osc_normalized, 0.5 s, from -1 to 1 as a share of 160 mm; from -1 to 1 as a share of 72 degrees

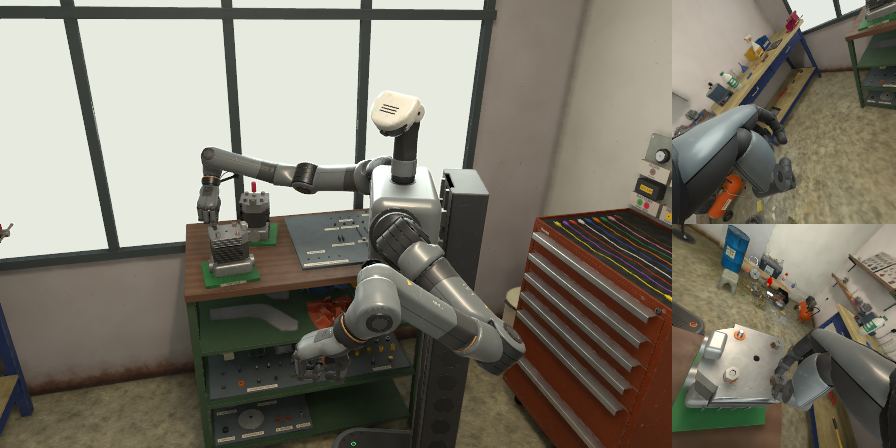R 669 -329 187, -1 -1 -100, 4 100 -1, 4, tips 17 30 123, 24 57 125, 6 44 75, -13 40 67. L 220 511 284, 0 0 -100, -98 19 0, 10, tips 18 -28 107, 26 -65 109, 6 -44 75, -13 -40 67. Camera 154 1247 957, 5 -90 -43, -100 -6 2

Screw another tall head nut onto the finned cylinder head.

[0.004, -0.009, 0.003, -0.005, -0.005, -0.207, 1.00, 0.023, 0.161, -0.073, -0.013, -0.155, -0.091, 0.000, -0.001, -0.028, 0.000, 0.000, -0.033, 0.000, 0.000, 0.000, 0.000, 0.000, 0.000, 0.79, 0.000, 0.000, 0.000, 0.000, 0.000, 0.000, 0.000, 0.000, 0.000, 0.000, 0.000, 0.000]
